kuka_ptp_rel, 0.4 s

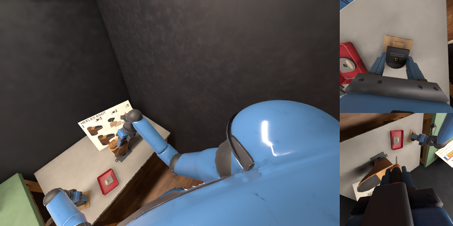R joints -20 18 106 30 -107 -162, 500 49 358, 6 54 -84, -28 82 50, 30. L joints 32 15 60 0 -75 -45, 441 441 45, 0 0 -100, 23 97 0, 55. Torso joints 843. Base. Camera 97 -39 986, 56 -33 -76, -51 -86 0

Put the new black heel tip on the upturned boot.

R: PTP_REL {A1 0.05, A2 0.11, A3 -0.27, A4 0.02, A5 0.07, A6 -0.08}
R: GRIP(0.0)
L: PTP_REL {A1 -4.42, A2 -0.57, A3 13.98, A4 0.38, A5 -13.79, A6 18.51}
L: GRIP(45.3)
